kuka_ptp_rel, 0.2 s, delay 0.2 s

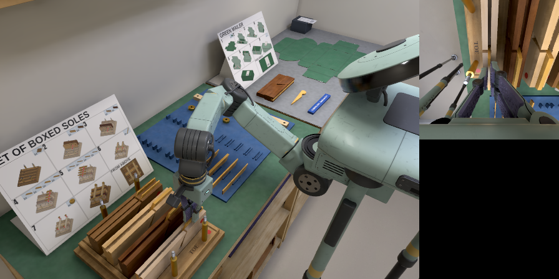R joints -1 116 -69 105 -59 102 25, 423 369 133, 1 0 -100, 100 1 1, 4. Torso joints 600. Base. Camera 92 779 831, 44 -63 -64, -80 -59 3

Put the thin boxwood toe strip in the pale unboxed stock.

GRIP(19.3)
